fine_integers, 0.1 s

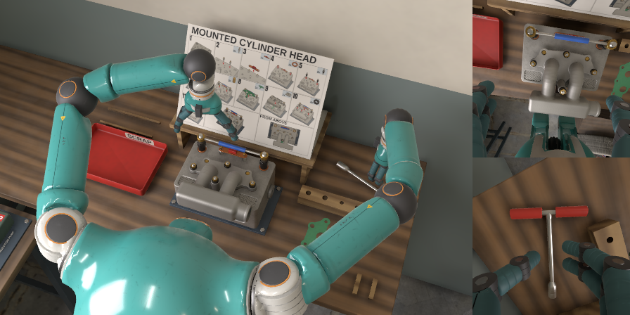R 583 -426 100, -1 -1 -100, -89 45 1, 25, tips 0 -22 145, 12 21 147, -12 21 147. L 437 42 336, 0 0 -100, 0 -100 0, 126, tips 0 75 145, 12 -74 147, -12 -74 147. Base. Camera -434 -298 1531, 55 17 -82, 26 -96 -2
58306,-42584,10050,16364,-26691,11,2534,0,-2179,14528,1151,2066,14677,-1152,2066,14677,43747,4205,33575,-31409,-16,-1,12610,0,7514,14545,1152,-7403,14656,-1151,-7404,14656,0,0,0

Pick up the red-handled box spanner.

58311,-42680,9519,16398,-26773,-77,2584,0,-2206,14536,1151,2100,14687,-1152,2100,14687,43752,4220,33577,-31410,-18,-1,12610,0,7514,14545,1152,-7403,14656,-1151,-7404,14656,-9,15,0
